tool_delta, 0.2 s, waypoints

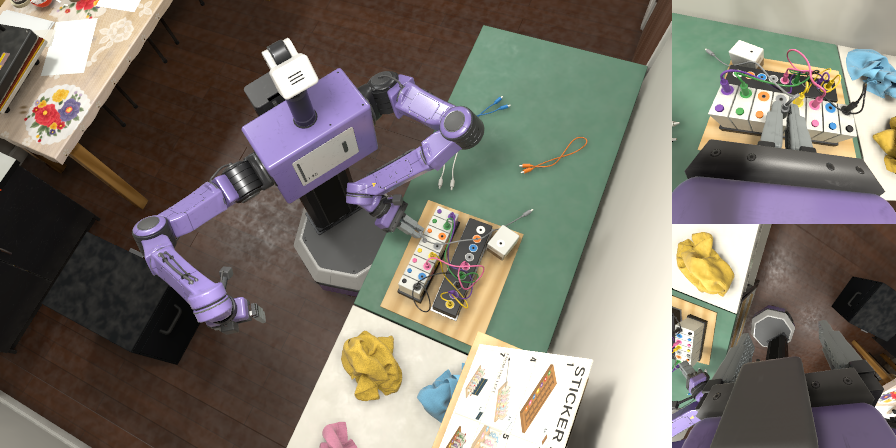R -452 1281 264, 0 100 0, -98 0 -17, 94. L -10 1504 556, 73 56 -39, -48 0 -88, 11. Base. Camera 2490, -15 92 36, 99 17 0

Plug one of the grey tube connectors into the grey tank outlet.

R500501500499500499500 L492496507500500500489 B500500500
